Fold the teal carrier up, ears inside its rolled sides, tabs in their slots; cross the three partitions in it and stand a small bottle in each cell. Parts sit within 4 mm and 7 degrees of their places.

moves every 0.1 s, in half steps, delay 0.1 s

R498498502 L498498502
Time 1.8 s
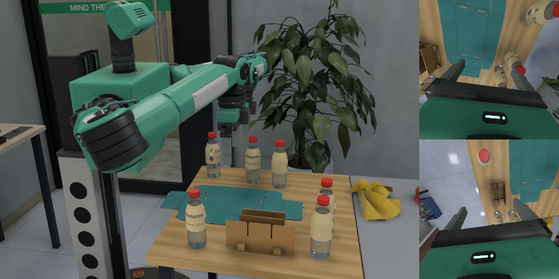C520 R511601503501600501524499597110e455562431 L524622586500600500522500597110e543578676

B495499496
B482497484
B467494471
B456493462
B452492458
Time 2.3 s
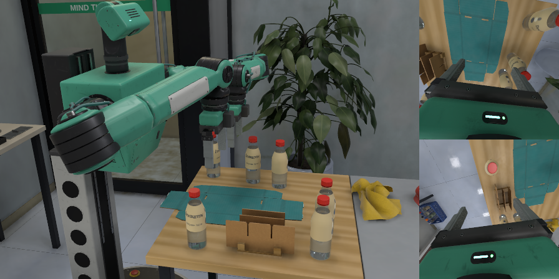C520 R492601497500600501531499595110e430562429 L511622579500600500530500595110e537577667

B455493460
B465494470
B481497483
hold
hold
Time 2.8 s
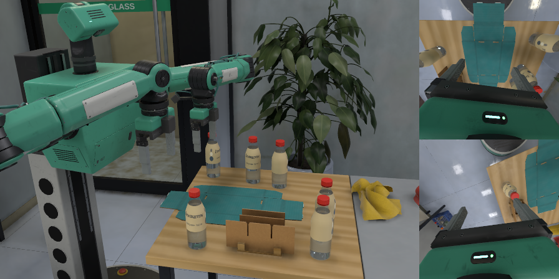C520 R467601492501600501540499592110e400562430 L494622572501600500539500592110e529578657

hold
hold
R488494502
hold
hold
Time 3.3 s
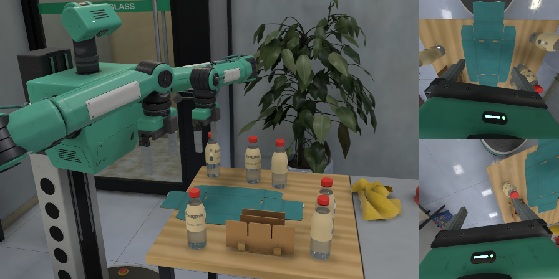C520 R467601492501600501540499592110e400562430 L494622572500600500539500592110e529577657

hold
hold
hold
L502510489500528500500
L507524474500556500491
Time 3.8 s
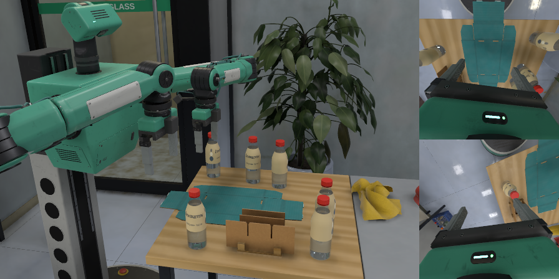C520 R467601492501600500540499592110e400562430 L495623570500600500547500588110e529578656

L508530469500564500500
L508528471500564500487
L507528472500564500500
R498500507 L507528472498564501491e502518471
R502512523499498496500 L508528471497564499500e503514475
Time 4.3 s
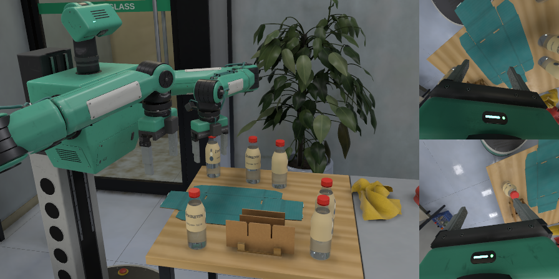C520 R468601492501600501540499592110e400562430 L498632562500600500589500545082e530585648

R507526540496498491493 L508528471497566499491e503514475
R512540560497496486500 L508528471500566500500
R516548575496496484485 L508526471500564500490
R517558585496496482500e572496522 L508526471498564501500
R518562594494494479486 L508528471498564501491
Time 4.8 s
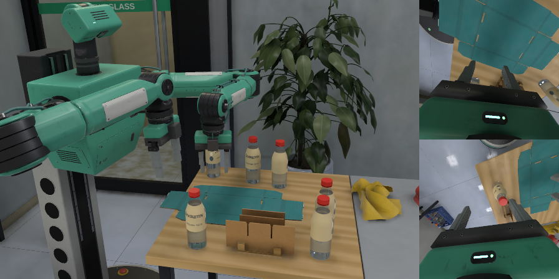C520 R471612507511599497537498593092e409563432 L500639554500600500599500490063e531588642

R518564598494494479500 L508528471499564498500
R519566597494494479485 L508528471499566498491
R521566595494494479500 L508528471498566501500
R524564593495494481486e612520576 L508528471498564501491
R533562588494494485500e605526580 L508526471499564498500
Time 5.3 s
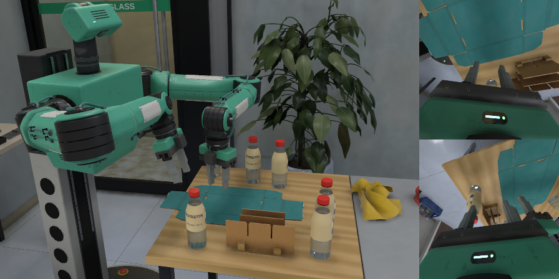C520 R478632535532594492531497595048e444565450 L503648544499600500570500429036e530594633

R541558581496494489488e590532581 L508526469499566498490
R550556571497494493500 L508528469498566501500e496508474
R559554565498496494489 L506528470498564501491e496504472
R562550562498496494500 L506526470499564498500
R559550561496496495488 L508526469499564498492
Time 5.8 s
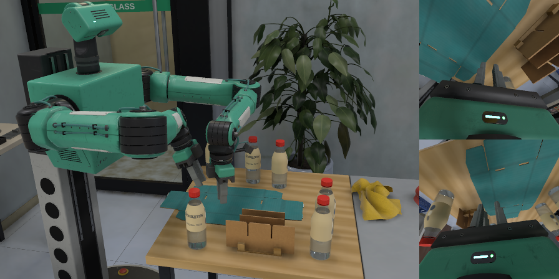C520 R491647554538592491527498596025e462573468 L506656537500600500521500402017e529595627

R555546556497496497500 L508526471498562501500
R551540551499496496494 L505522474498554501492
R540532538 L503512486499532498500
R529522525499498498495
R514510514
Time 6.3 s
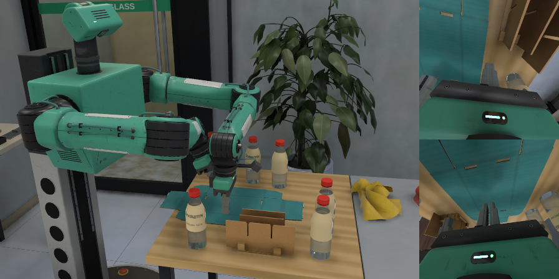C520 R504658567541591490525500597000e472581484 L508662531500600500476500403000e528598620

L496498500500500500500
L497498499
R499498498
hold
hold
hold
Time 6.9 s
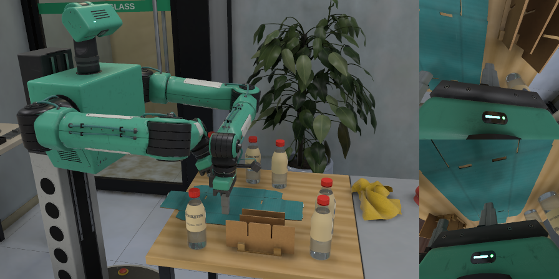C520 R506659569541591490524500597000e473583486 L508661530500600500476500403000e528598620

hold
hold
R496496500 L496498501
hold
L496496501
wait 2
R501520502 L502518499
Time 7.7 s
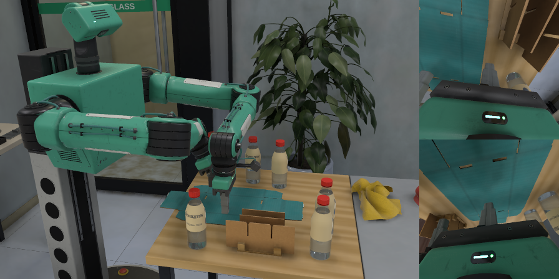C520 R506659569541591490524500597000e473582486 L507661531500600500476500403000e528597620

R501542502 L504536500
R503552501 L507544502500498500500
R503550501 L507542502
R498538501 L503534501
R498524501 L500524500
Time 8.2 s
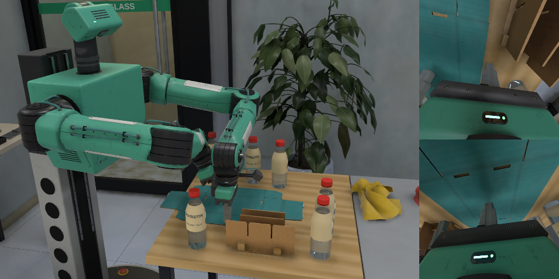C520 R507669569541591490524500597000e474589488 L509670531500600500477500403000e527603621

R496518501 L498516501e499502498
R496520501 L498514501
R496522501 L501508502
R496522500499500503500
hold
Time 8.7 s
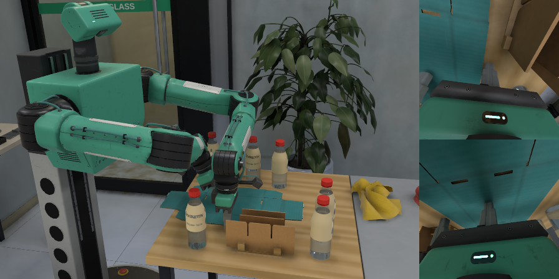C520 R507672569542590490524500597000e474591488 L509675531500600500477500403000e527604620

L500498500
hold
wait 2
L502498499
hold
hold
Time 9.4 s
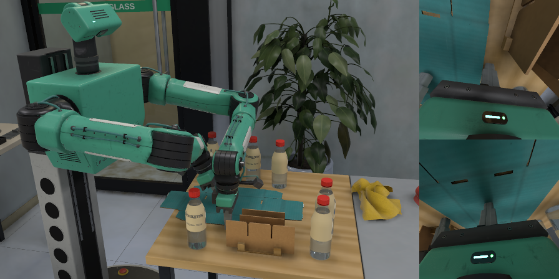C520 R507672569542590489524500597000e474591489 L509675531500600500477500403000e527604620

L499498503
hold
hold
L500502500
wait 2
L501502504
L503504507
L502504512
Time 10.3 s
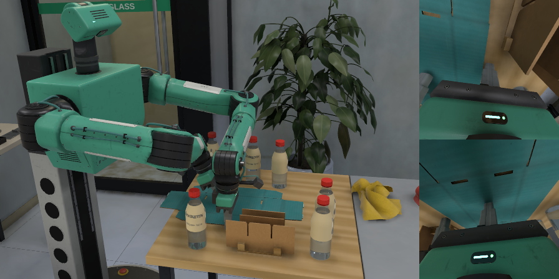C520 R507672569542590489524500597000e474591489 L509675531500600500477500403000e527604621

L503504514
hold
L503502507
L502498506
L502492506
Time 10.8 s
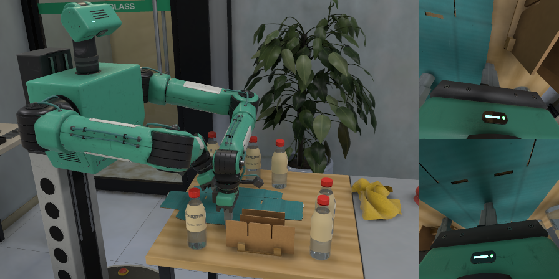C520 R507672569542590489524500597000e474591488 L509675532500600500477500403000e527604622

L503480507
L504472509
L504466516
L504464518
L502484506
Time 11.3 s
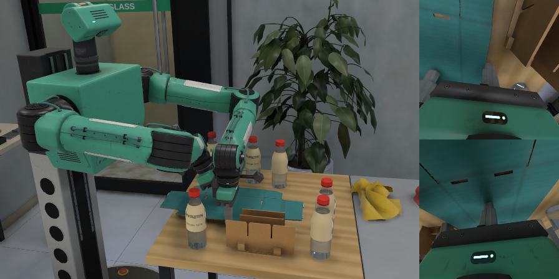C520 R507672569542590490524500597000e474591489 L510669533500600499477499403000e528601624

L499510492
L498532488
L498540490
L499528496
L499512503
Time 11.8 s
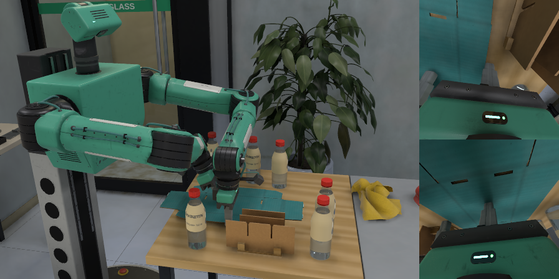C520 R507672569542590489524500597000e474591489 L510675532500600500477500403000e527605621

L500504506
L502500510
L502486512
L504470511
L503460514501500502500
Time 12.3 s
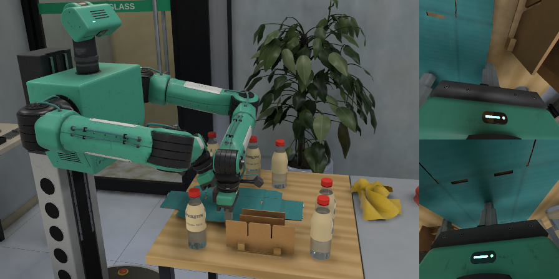C520 R507672569542590489524500597000e474591489 L510674533500600500477500403000e528604623

L505458519e507474519
L506458528502500506500e507476525
L509460535504500511500e507480529
L510468543504500518500
L513476551505500519500
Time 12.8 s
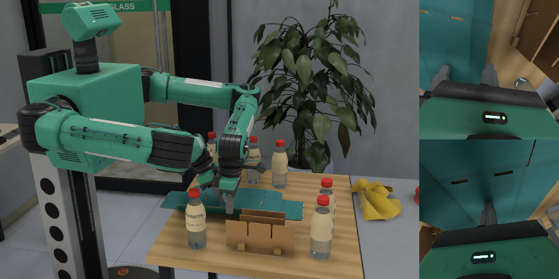C520 R507672569542590489524500597000e474591489 L511664539493600501477500403000e529599631

L514488555505500519500
L516498554504500518500
L514508548504500511500
L512516543
L509520535
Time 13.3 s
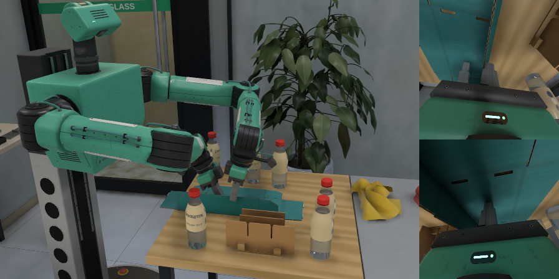C520 R507672569542590489524500597000e474591488 L514662552478598504477499403000e529601643

L508520527
L504514518
hold
hold
hold
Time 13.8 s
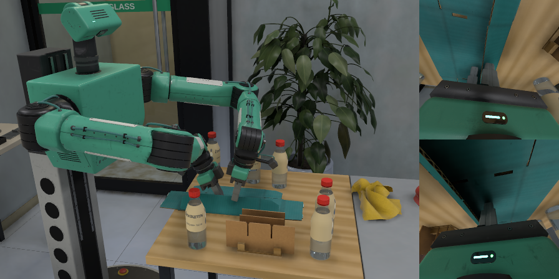C520 R507672569542590489524500597000e474591489 L515665557478598505477500403000e529602647

L498494488
L493486471
L490484457500500494500e503488456
L495488453498502490500e502486448
L518496451501502485500e500486444
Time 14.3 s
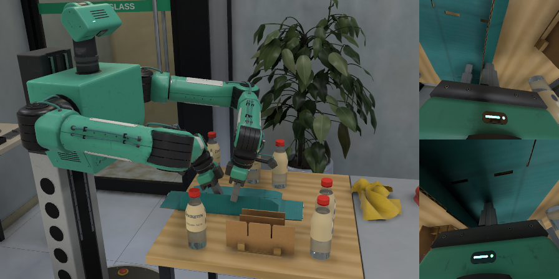C520 R507672569542590489524500597000e474591489 L514662550481598505477500403000e530599638

L539504451505500479500e498488437
L553506452506500476500e496484438
L558506457507500478500
L561510464505500485500
L562514472505500490500
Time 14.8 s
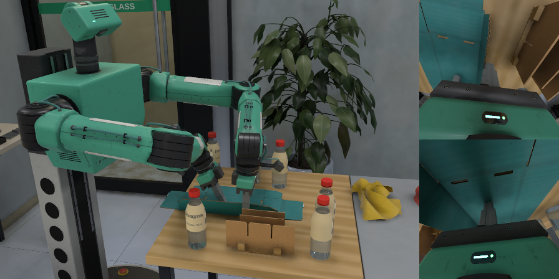C520 R507672569542590489524500597000e474591489 L527664537499600510477510403000e528596622

L564518478
L562520483503502497500
L550516496
L534510506502500499540
L518504508500500500540
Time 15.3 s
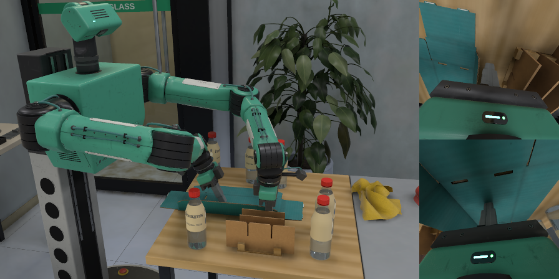C520 R507672569542590489524500597000e474591489 L542668533503599513477514404000e527598616

L505500502499500498540
L500500500499500498535
hold
hold
L498498505
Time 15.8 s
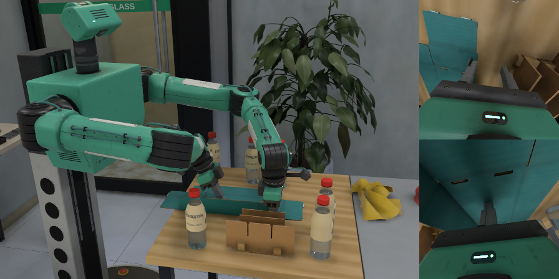C520 R507672569542590489524500597000e474591489 L544669533504599513477514404056e527598616

L491496521504500500500e504490509
L484494536508500499500
L476494543507500497500
L471496543
L465498537
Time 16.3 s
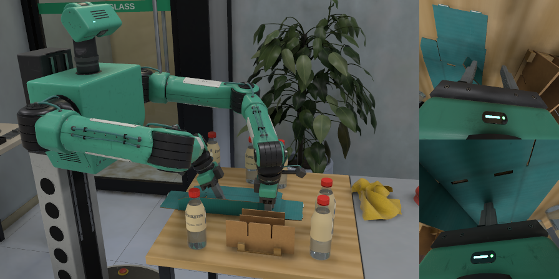C520 R507672569542590489524500597000e474591489 L540668541505598518477518404056e529596623

L459500528503498501500
L454500519
L453500511
L455500506
L461500504
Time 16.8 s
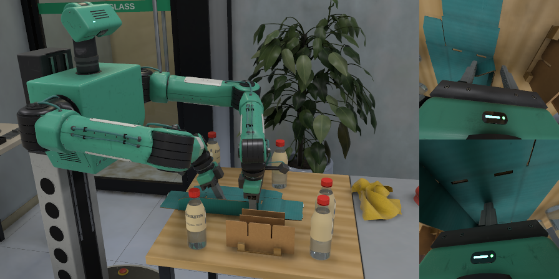C520 R507672569542590489524500597000e474591489 L528668547505598519478519404056e529597628

L477498502
hold
hold
L500500500500500500460
L500500500500500500460
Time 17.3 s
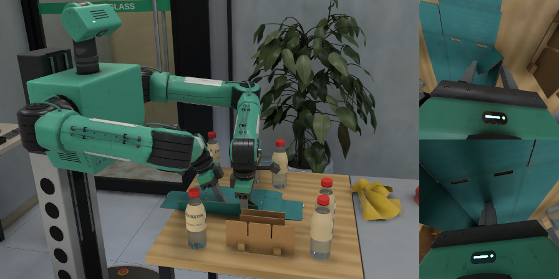C520 R507672569542590489524500597000e474591489 L524668547504598519478519404056e529597628

L500500500498500501460
L500500500498500501475e500496500
hold
hold
hold
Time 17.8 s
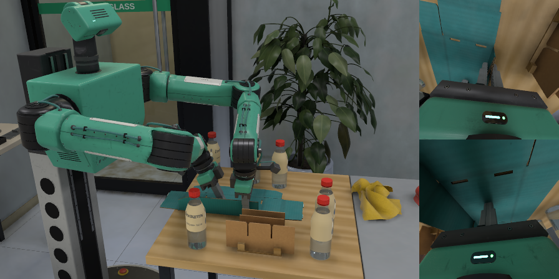C520 R507672569542590489524500597000e474591489 L524668547504598518477519404009e529596628

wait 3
L500502500
hold
hold
L500502500500500500540
L500502500500500500540
L501502502500500500540
L498500501500500500526
hold
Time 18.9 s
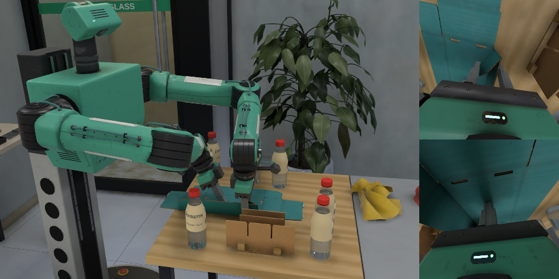C520 R507672569542590489524500597000e474591489 L524668547504598519477519404049e529596628

hold
L509498501
L525498499
L537496497
L540494493
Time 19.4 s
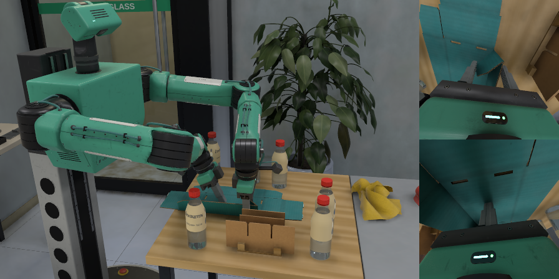C520 R507672569542590489524500597000e474591489 L528668547504598519477519404056e529596627

R498520501 L540492492
R498514501 L539488490
R497512497 L533472490494500500500
R496512495 L520448490488500502500
R494512489 L510442505486500508496e506476532
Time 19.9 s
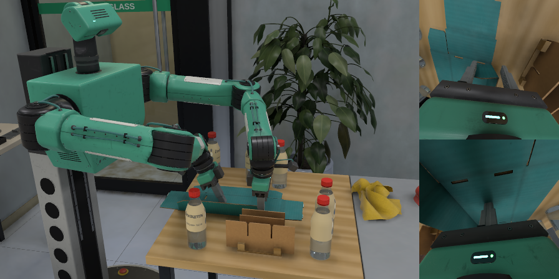C520 R507672569542590490524500597000e474591488 L538663544503599516477516404056e529593628

R493512486 L504454528487500518500
R492512479 L500472547491498527478
R493512477 L496492559495498532500
R493512477 L489504566498500529460
R493512475 L480508572498500518464
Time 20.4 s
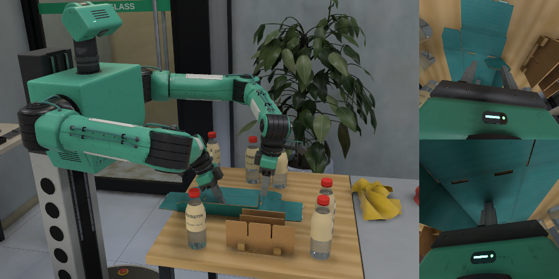C520 R506672566542590490524499597000e472590485 L539654556482598507477502403037e530594644

R493512475 L470514573498498505474
R491512476 L462518570496498491500e489498583
R493512475 L457520567496500484500
R493512475 L455520568497500482500
R493512475 L458522565497500482500
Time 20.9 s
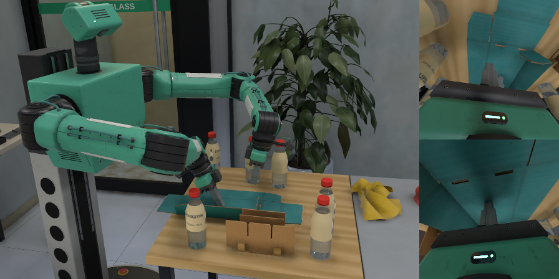C520 R505672562542590490524499597000e470589481 L530659575486599503477499403000e526595668

R493512477 L463520561496500484500
R494514479 L468516551497500486500
R495520481 L474512538498500488500
R496522482 L482508522500500494500
L492504507
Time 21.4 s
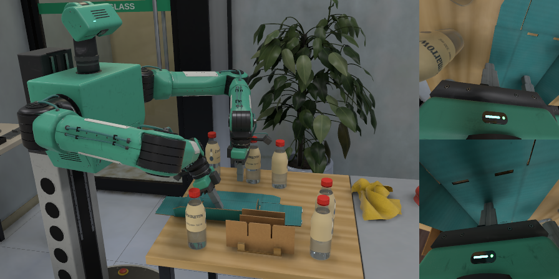C520 R504672559542590491524499597000e469589478 L521663589499600500477499403000e521596681

hold
hold
L499498498
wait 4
L499498496
hold
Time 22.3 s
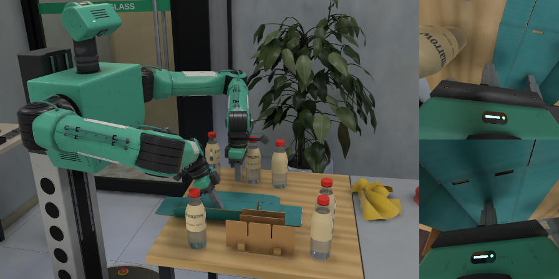C520 R504672559542590491524499597000e469589478 L520664590500600500477500403000e521596682

L500498496
hold
hold
hold
R496514484
R496508482
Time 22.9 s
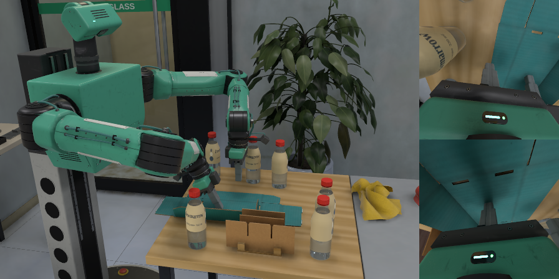C520 R504672559542590491524499597000e469589477 L521664590500600500477500403000e521596681

R496506482
R496506484 L496502500
R496506489 L496520500499498498500
L495538498499496498500
R497510499 L495542498
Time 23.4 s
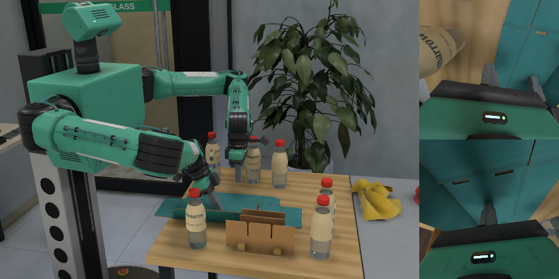C520 R503672556542590490524500597000e468589476 L520667590500600500478500402000e521599681

R499516503 L495536498500498500500
R499518503 L497526497
R499520503 L497518499
R499522503 L500510500
hold
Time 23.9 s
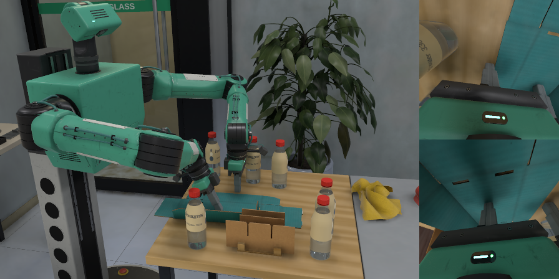C520 R503672556542590489524501597000e469589477 L519675589500600500479500402000e521602680

hold
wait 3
L501498502
hold
hold
hold
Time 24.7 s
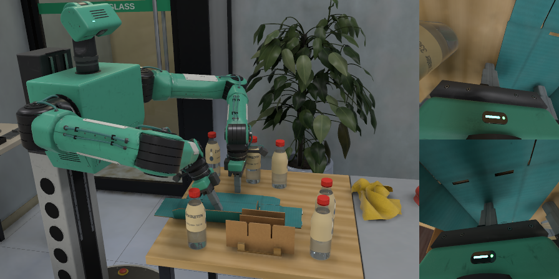C520 R503672556542590488524501597000e469589477 L520675589500600499479500402000e521602681

L500502500
L500504500
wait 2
L500502496
L502504493
L502504489e507496485
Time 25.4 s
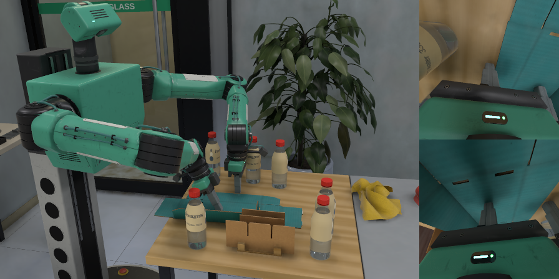C520 R503672556542590488525501597000e469589477 L520675589500600500479500402000e521602680

L501504487
hold
L499502496
L499498496
L499490496
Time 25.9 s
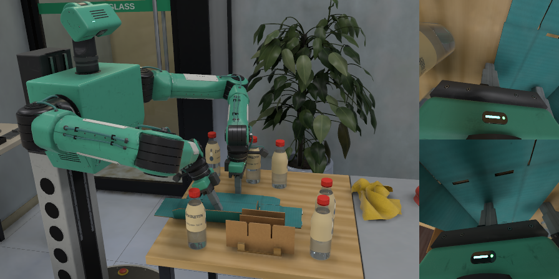C520 R503672556542590488525501597000e469589477 L520675588500600500479500402000e522601678

L499480496
L497472493
L496464489500500500500
L497462486
L499482496
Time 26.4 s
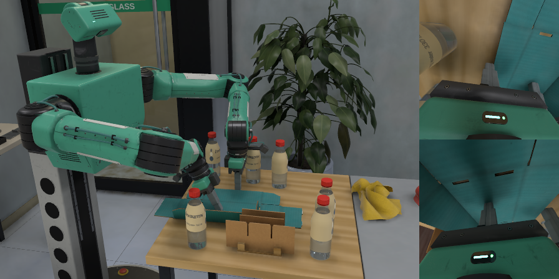C520 R503672556542590488525501597000e469589477 L520669587500600501479501402000e523599677

L502510510
L502534516
L502542512
L501530504
L499512498
